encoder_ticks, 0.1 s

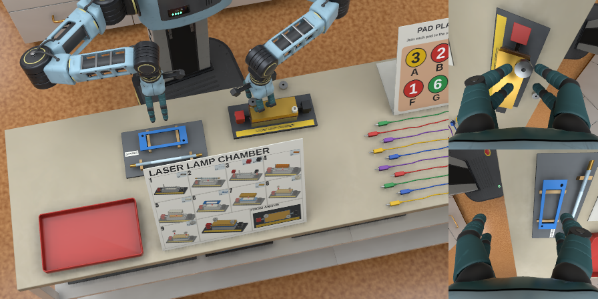R joints 99 62 -77 130 -74 103 -97, 348 -196 935, 1 0 -100, 98 -21 1, 112, tips 19 -66 131, 19 66 131, -19 66 131, -19 -66 131. L joints 98 33 -88 103 -82 95 -105, 443 87 891, 0 0 -100, -100 -9 0, 33, tips 19 25 131, 19 -25 131, -19 -25 131, -19 25 131. Torso joints 561. Base. Camera 1239 -310 2625, -36 13 -92, 36 93 -1
3172,2752,1174,3530,1211,3218,939,112,19,-66,131,19,66,131,-19,66,131,-19,-66,131,3160,2428,1049,3222,1112,3124,857,33,19,25,131,19,-25,131,-19,-25,131,-19,25,131,561,0,0,2048

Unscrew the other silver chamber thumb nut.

3172,2752,1174,3530,1211,3218,939,112,19,-66,131,19,66,131,-19,66,131,-19,-66,131,3143,2406,1066,3182,1098,3139,401,33,19,25,131,19,-25,131,-19,-25,131,-19,24,131,561,0,0,2048
